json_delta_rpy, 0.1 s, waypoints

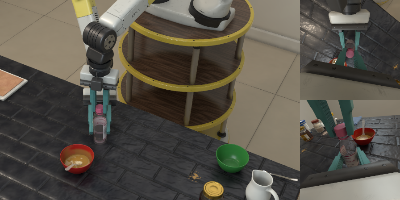R 789 52 57, 77 48 -42, 53 -85 0, 44. L 782 47 145, 0 0 -100, -31 95 0, 26. Camera 1822 698 1164, -71 -33 -62, -46 88 6

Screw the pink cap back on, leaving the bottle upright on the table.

{"right": {"position": {"x": 0.1, "y": 0.1, "z": -0.3}, "rotation": {"roll": 0.1, "pitch": 0.6, "yaw": 0.2}, "grip": 0.31}, "left": {"position": {"x": 0.1, "y": -0.3, "z": -0.7}, "rotation": {"roll": -0.1, "pitch": 0.0, "yaw": -38.5}, "grip": 0.00}}
